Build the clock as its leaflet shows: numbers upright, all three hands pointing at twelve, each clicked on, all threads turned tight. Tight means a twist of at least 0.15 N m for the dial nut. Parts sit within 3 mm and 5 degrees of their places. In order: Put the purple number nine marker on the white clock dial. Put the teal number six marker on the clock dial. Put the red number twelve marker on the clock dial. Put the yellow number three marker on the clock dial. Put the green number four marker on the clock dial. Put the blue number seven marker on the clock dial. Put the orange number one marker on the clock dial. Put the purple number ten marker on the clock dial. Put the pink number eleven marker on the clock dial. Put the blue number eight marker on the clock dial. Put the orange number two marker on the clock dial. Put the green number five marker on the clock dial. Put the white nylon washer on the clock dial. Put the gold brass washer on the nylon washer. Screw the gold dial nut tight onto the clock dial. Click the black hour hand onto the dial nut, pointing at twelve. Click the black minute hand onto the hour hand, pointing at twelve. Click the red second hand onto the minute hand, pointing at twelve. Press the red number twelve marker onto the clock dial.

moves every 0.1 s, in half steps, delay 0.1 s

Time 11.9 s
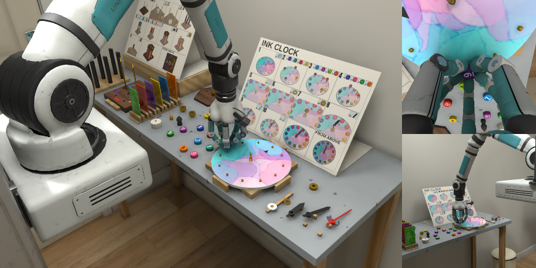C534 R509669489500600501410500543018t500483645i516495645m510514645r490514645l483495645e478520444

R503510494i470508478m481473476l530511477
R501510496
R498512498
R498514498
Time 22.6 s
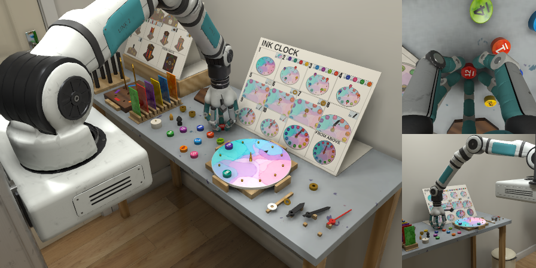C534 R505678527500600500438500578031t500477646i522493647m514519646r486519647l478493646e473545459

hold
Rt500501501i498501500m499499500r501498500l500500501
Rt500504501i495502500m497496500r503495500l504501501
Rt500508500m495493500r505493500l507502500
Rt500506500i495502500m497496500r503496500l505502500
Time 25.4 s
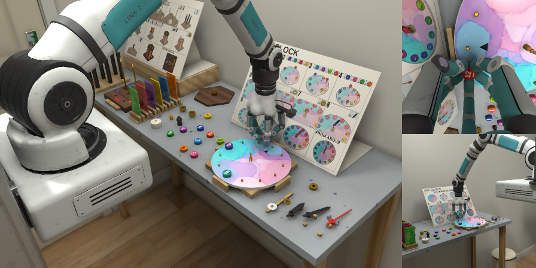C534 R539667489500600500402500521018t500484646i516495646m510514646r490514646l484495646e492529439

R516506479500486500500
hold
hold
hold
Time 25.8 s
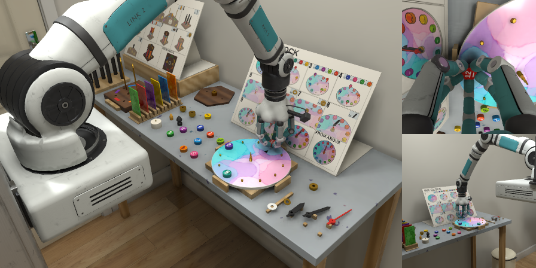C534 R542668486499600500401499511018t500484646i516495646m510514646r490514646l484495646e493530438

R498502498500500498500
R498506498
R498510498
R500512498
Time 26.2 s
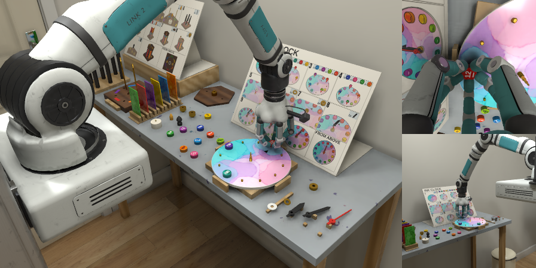C534 R542670486500600500401500511018t500484646i516495646m510514646r490514646l484495646e493531438

R500514498
R498514498t500523485i468510475r521471473l532511475
R498516498
R498518498
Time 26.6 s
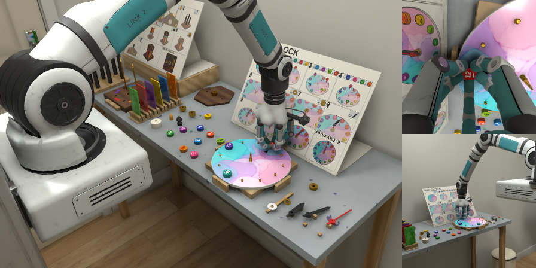C534 R542671486501600501401500511018t500484646i516495646m510514646r490514646l484495646e494532439

R498518498t500524484i468510474r520472474l532510475
hold
hold
R498508498t500513493i482506489m489485489r511484489l518506489
R498498498t500499500i499500500m500499500r500499500l501500500
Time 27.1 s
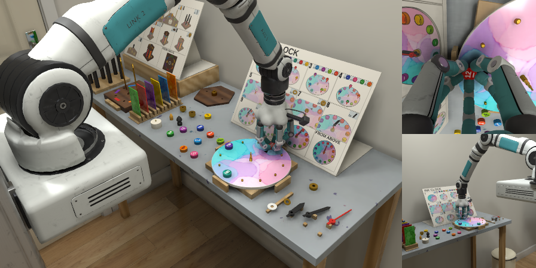C534 R542671486500600501401500511018t500484646i516495646m510514646r490514646l484495646e494532439

R498496498i501500500m500501500r500501500l499500500
R498494498
R493482503500500500500t500500499i500500499m500500499r500500499l500500499
R488472512t500499499i500500499m500500499r500500499l500500499
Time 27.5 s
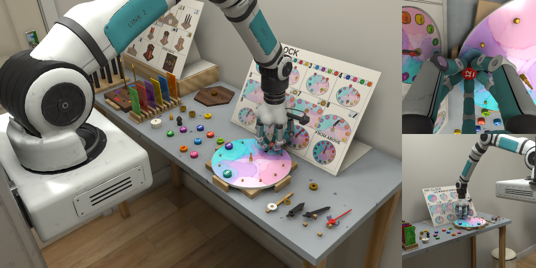C534 R542671486500600500401500511023t500481646i518495647m511516647r489516647l481494647e493531439

R471470533500502500500t500497499i502499499m502502499r498502499l497499499
R453478552500506500500i503499500m502503500r498503500l496499500
R443488567500508500500t500497501i504498501m502503501r498503501
R440496572500508500500t500498501l498499501
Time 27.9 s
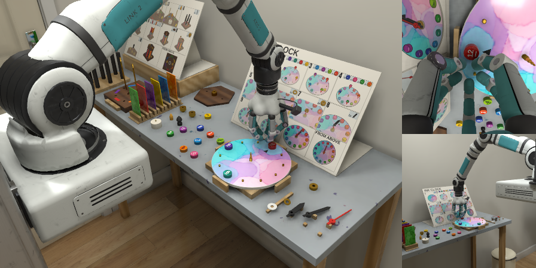C534 R534666495500600500401500514027t500478645i520494646m513517646r488517646l480494645e487529443

R437498576500508500500m501501501r499501501
R437498576500510500500
R437498574502510500500
R437498574502508500500
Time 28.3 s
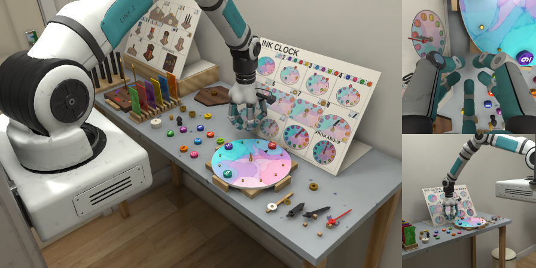C534 R521666512501600499402501521030t500477646i522493647m513519647r487519647l478493646e479533451

R437496574502508500500
R437498574500510500500
R437498576500510500500
R437500574502510500500
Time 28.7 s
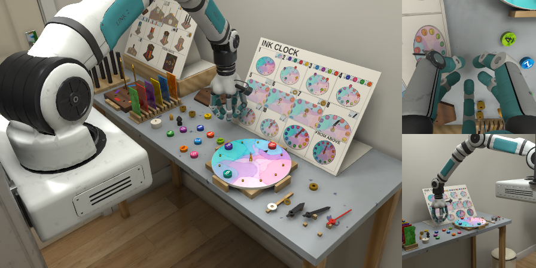C534 R507666529501600499404501528030t500477646i522493647m514519647r487519647l478493646e471540458

R443504567502508500500
R450506560502508500500
R463514544502508500500
R477518526500506500500
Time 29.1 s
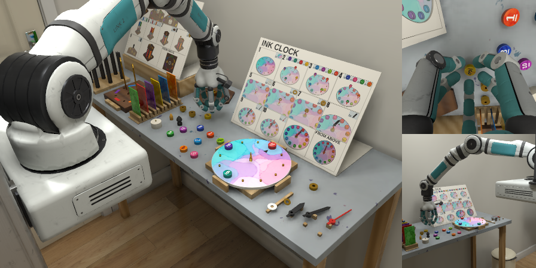C534 R495667544501600500406501534030t500477646i522493647m514519647r487519647l478493646e465549464

R490512510
R496502501
R498498498502500500500
hold
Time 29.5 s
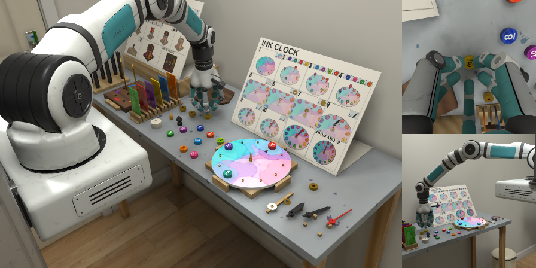C534 R493670546501600499407501536030t500477646i522493647m514519647r487519647l478493646e464552464

R500500498
R501510496
R499524496502500502500
R499530496
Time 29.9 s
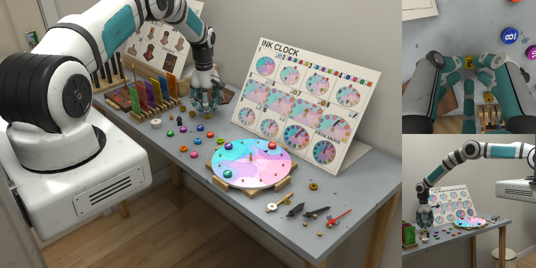C534 R493672546500600500407500536030t500477646i522493647m514519647r487519647l478493646e465555465

R499526496
R499518496
R500510498
R500504498
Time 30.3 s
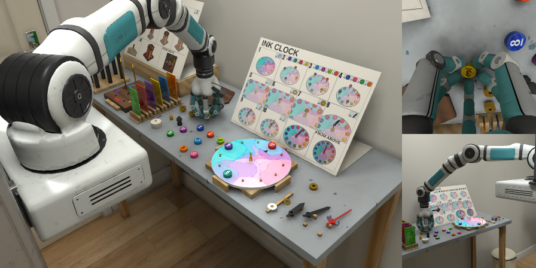C534 R493677546499600500407499536030t500477646i522493647m514519647r487519647l478493646e465558465

hold
hold
Rt500503500i497501500m498497500r502497500l503501500
Rt500506500i494502500m497496500r503496500l506502500
Rt500510500i493502500m497496500r503496500l509503500
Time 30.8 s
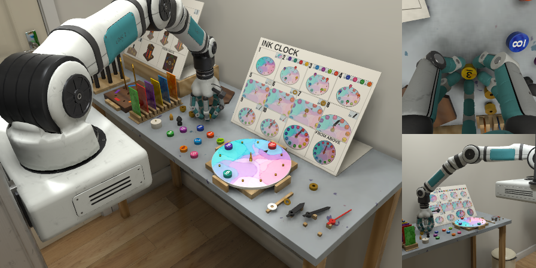C534 R493678546499600500407499536026t500479646i520493647m512517647r488517647l480494647e465559465

Rt500504500i495502500m497496500r503496500l505501500
Rt500500499i498501499m498498499r501498499l502500499
Rt500509494i485505491m490486491r510486491l514504491
Rt500519488i473509481m483476480r517476480l526508481
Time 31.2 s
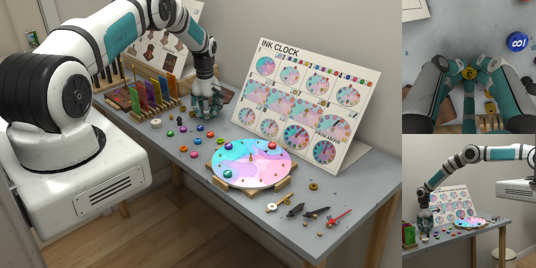C534 R493677546499600500407499536021t500482646i517494647m511515647r489515647l483494647e465559465

Rt500525483i466511473m479471473r521471473l533511473
hold
Rm480473475r520473475l532511475
Ri468510474
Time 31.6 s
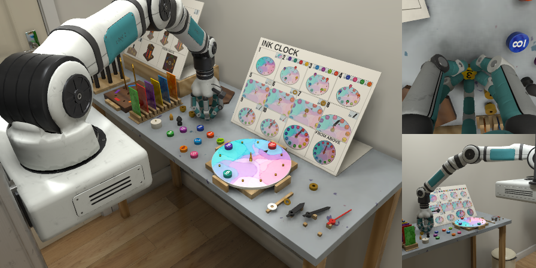C534 R493678546499600500407499536018t500484645i516495646m510514646r490514646l484495646e465559465

hold
hold
R498478498
R501456494500502500500
R510436478500510500500
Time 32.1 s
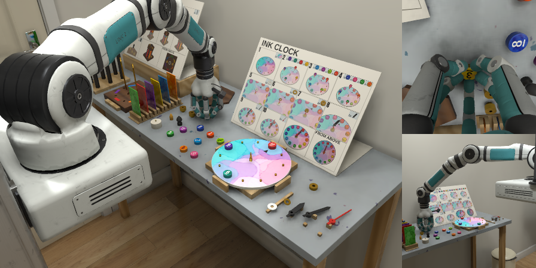C534 R493675546499600500407499536018t500484645i516495646m510514646r490514646l484495646e465555465

R522432457500520500500
R537446432500528500500
R549468412500534500500
R555484403500536500500
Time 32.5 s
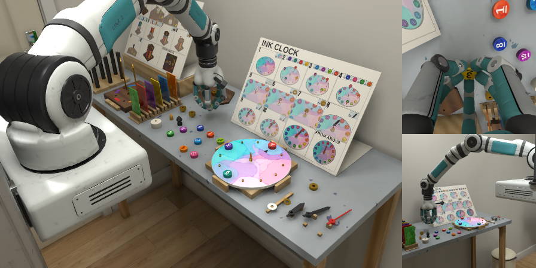C534 R499663535500600501414499551018t500484645i516495646m510514646r490514646l484495646e469537458

R555492401498536500500
R556498399498536500500
R555498401500536500500
R555498401500536500500
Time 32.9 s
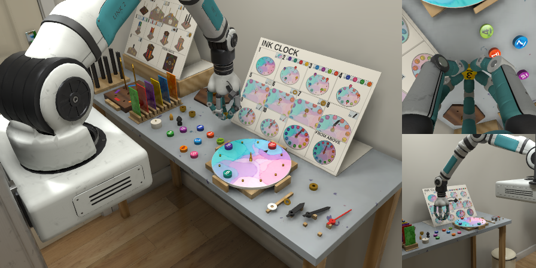C534 R512662514500600501431499572018t500484645i516495646m510514646r490514646l484495646e476526449

R555498401498536500500
R556498399498536500500
R554498398500536500500
R550496397500536500500
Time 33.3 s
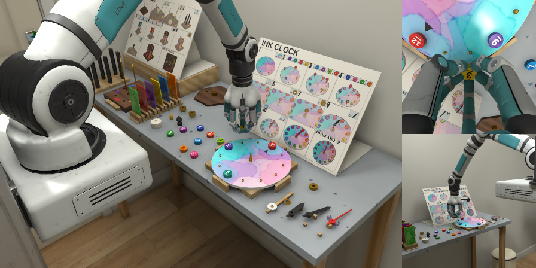C534 R524662493500600501453499588018t500484645i516495646m510514646r490514646l484495646e484520440

R546498397498536500500
R542498394498536500500
R538500393500536500500
R533506400500536500500
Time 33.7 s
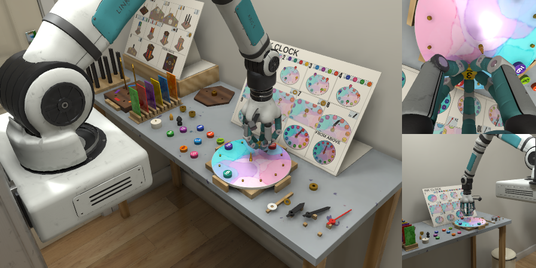C534 R534662470500600501479499598018t500484645i516495646m510514646r490514646l484495646e490516429

R527514413498536500500
R517526440498530500500
R511532465500524500500
R503522484
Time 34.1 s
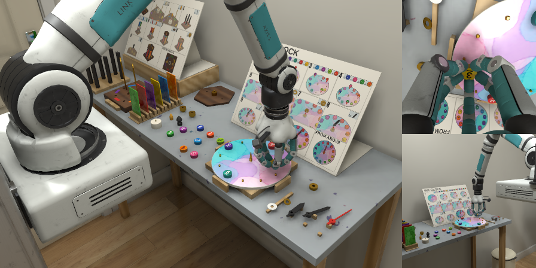C534 R539667454500600501503499600018t500484645i516495646m510514646r490514646l484495646e496518424

hold
R498498500498500498500t500522485m480472474l531511475
hold
R500498498500500500500
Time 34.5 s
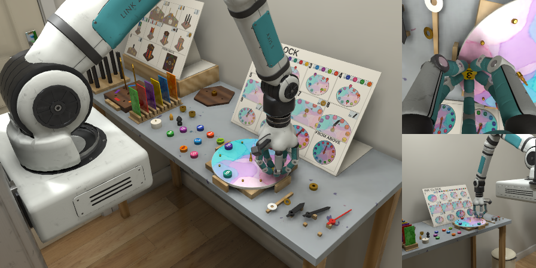C534 R539669454501600500507500600018t500484645i516495646m510514646r490514646l484495646e496518424

hold
hold
R498502498500502500500
R498506498
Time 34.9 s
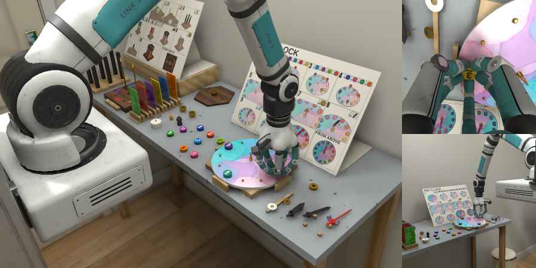C534 R539669453500600500507500600018t500484645i516495646m510514646r490514646l484495645e496518424

R498510500
R498512498
R500514498
R500516498
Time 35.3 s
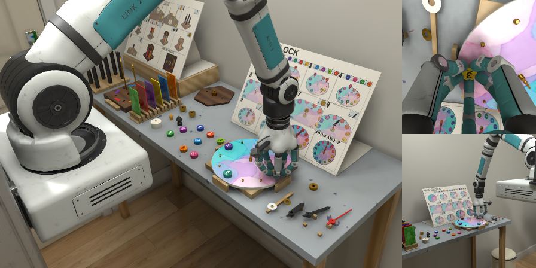C534 R539671453500600500508500600018t500484645i516495646m510514646r490514646l484495645e497520425

R500518500
R500522500t500523485l532510475
hold
hold
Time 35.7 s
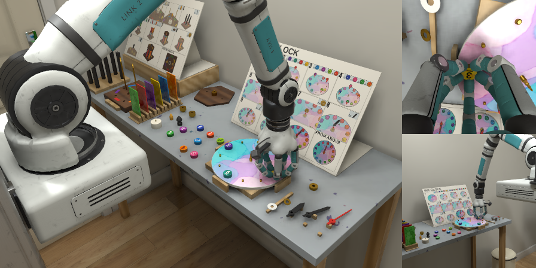C534 R539672453500600500508500600018t500483645i516494645m510513645r490514645l484495645e498521425

hold
R498508498t500512493i482506489m489485489r511485489l518506489
R498498498t500501500i499500500m500499500r500499500l501500500
R498496498t500499500i501500500m501500500r500501500l499500500
R498492498
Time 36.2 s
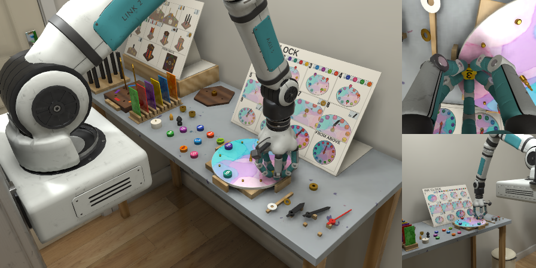C534 R539671453500600500508500600020t500482646i517494646m511514646r489515646l483494646e497520425

R498478500t500500499i500500499m500500499r500500499l500500499
R495462505t500499499i500500499m500500499r500500499l500500499
R481452523t500498499i501499499m501501499r499501499l498500499
R465452546t500498500i502499500m501502500r498502500l497499500
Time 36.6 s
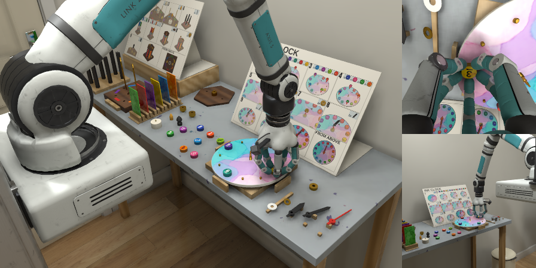C534 R538666455500600500508500600022t500481645i518494646m512515646r489515645l482494646e494515424

R451466566t500498501i503499501m501503501r498503501
R442484579t500498501i503500501m501503501r498502501l497499501
R441494585t500498501
R439498586r499501501
